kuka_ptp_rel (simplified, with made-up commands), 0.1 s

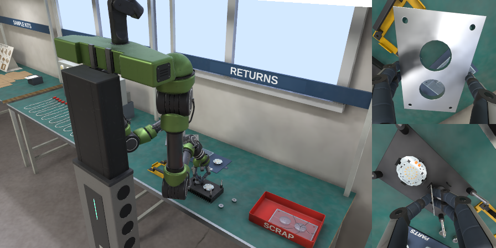R joints -31 -10 107 -37 -86 -107, 402 -104 843, -2 2 -100, -72 69 3, 0, tips 0 -11 145, 12 3 146, -12 3 146. L joints -16 8 102 -32 -85 -129, 544 150 932, 0 -1 -100, 77 64 -1, 121, tips 0 69 146, 12 -69 147, -12 -69 147. Torso joints 698. Base. Camera -677 -916 1862, 68 58 -45, 65 -76 0

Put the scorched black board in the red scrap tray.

R: PTP_REL {A1 -0.09, A2 0.05, A3 1.44, A4 0.02, A5 -1.25, A6 -0.83}
R: GRIP(0.2)
L: GRIP(106.4)
